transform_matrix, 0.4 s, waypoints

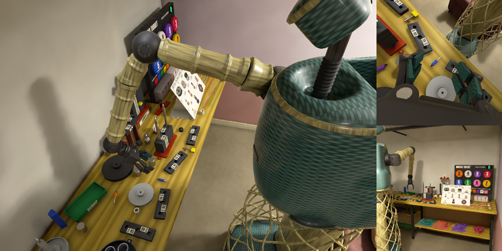R 661 -249 183, -56 -10 -82, -19 98 0, 76. Base. Camera 407 550 1194, 2 -72 -69, -100 3 -7
matrix: -0.806 -0.189 -0.561 0.661 -0.157 0.982 -0.104 -0.249 0.571 0.005 -0.821 0.183; gripper: 0.076
base: 0.000 0.000 0.000

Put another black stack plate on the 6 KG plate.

matrix: -0.501 -0.614 -0.610 0.583 -0.378 0.789 -0.483 -0.331 0.778 -0.011 -0.628 0.127
